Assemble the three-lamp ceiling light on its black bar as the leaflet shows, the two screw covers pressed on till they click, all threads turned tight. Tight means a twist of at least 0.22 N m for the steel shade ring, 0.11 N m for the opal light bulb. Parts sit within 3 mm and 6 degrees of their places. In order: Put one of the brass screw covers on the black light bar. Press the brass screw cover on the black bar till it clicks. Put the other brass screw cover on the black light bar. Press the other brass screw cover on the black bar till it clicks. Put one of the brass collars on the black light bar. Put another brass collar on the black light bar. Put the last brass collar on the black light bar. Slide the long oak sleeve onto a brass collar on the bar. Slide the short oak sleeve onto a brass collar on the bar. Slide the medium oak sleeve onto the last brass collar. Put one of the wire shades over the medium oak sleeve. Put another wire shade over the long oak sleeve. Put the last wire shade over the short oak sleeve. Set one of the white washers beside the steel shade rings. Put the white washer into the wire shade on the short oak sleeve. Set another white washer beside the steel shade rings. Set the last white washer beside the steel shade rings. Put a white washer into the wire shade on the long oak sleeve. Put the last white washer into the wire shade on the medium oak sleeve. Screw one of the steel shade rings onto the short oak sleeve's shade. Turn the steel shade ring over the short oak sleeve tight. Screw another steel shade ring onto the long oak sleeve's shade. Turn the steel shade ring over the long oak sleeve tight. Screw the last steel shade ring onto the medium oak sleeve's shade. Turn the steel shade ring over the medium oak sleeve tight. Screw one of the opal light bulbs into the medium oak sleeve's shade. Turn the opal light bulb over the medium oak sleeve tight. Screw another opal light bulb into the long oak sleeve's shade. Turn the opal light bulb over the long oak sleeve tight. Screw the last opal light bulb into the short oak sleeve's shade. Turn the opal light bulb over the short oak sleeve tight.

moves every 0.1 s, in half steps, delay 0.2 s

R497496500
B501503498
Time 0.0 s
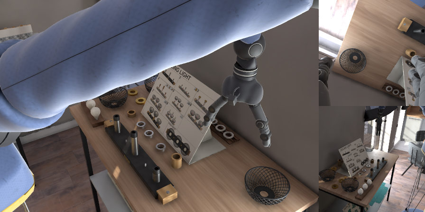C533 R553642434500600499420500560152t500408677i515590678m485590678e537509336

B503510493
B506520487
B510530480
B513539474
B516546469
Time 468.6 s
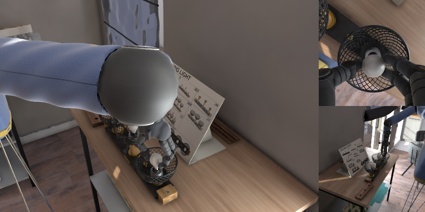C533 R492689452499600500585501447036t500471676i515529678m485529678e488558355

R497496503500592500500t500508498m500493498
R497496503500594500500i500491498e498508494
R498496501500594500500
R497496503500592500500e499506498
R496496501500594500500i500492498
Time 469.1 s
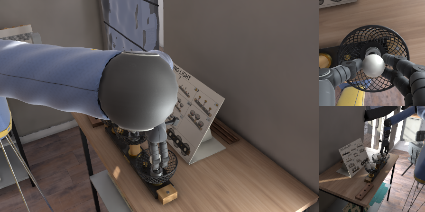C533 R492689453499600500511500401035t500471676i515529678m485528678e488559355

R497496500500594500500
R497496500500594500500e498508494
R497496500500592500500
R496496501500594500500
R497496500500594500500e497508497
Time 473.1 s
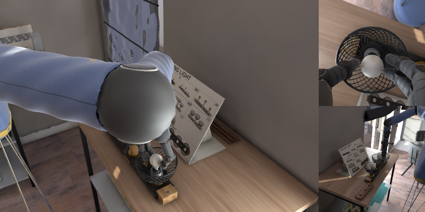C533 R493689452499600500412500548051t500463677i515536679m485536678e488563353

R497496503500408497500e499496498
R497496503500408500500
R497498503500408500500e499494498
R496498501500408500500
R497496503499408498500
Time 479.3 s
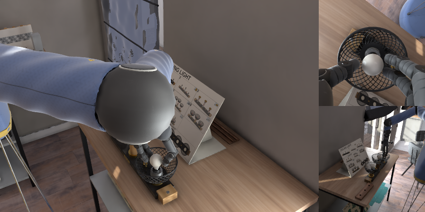C533 R493685452501600500413500549056t500460676i515539678m485538678e487562351

R498412501e486470483
R497414503e487472485
R498430501e489468491
R498448501e490462495
R496470501e494472502
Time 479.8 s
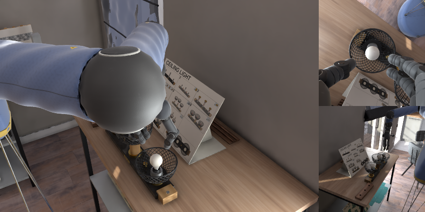C533 R493664452501600501413500549063t500457676i515542678m485542678e483553348

R496486501
hold
hold
hold
hold
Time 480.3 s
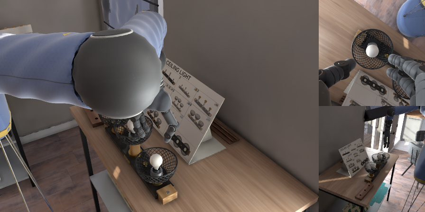C533 R493660452500600500413500549063t500457676i515542678m485542678e483549348

hold
hold
hold
hold
hold
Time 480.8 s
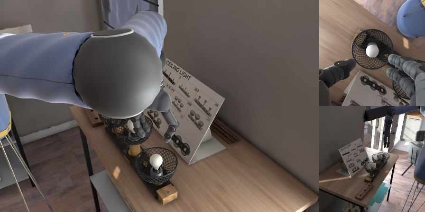C533 R493660452500600500413500549063t500457676i515542678m485542678e483549349

done
